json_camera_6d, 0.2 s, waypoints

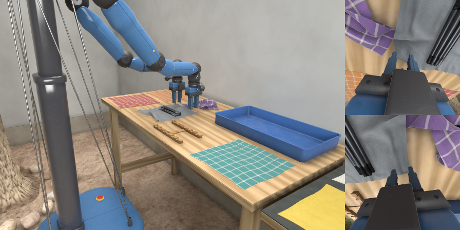R 123 -49 1500, -1 94 33, 80 -19 57, 32. L 28 -91 1613, -1 94 33, -80 19 -56, 31. Base. Camera 478, 1 -95 -32
{"right": {"position": [0.123, -0.049, 1.500], "rotation": [-0.603, -0.266, 0.752, 0.798, -0.194, 0.570], "gripper": 0.032}, "left": {"position": [0.028, -0.091, 1.613], "rotation": [0.596, 0.272, -0.756, -0.803, 0.192, -0.564], "gripper": 0.031}, "base": [0.000, 0.000, 0.000]}

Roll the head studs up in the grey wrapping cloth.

{"right": {"position": [0.123, -0.046, 1.501], "rotation": [-0.603, -0.266, 0.752, 0.798, -0.194, 0.570], "gripper": 0.032}, "left": {"position": [0.028, -0.087, 1.615], "rotation": [0.596, 0.272, -0.756, -0.803, 0.191, -0.564], "gripper": 0.031}, "base": [0.000, 0.000, 0.000]}
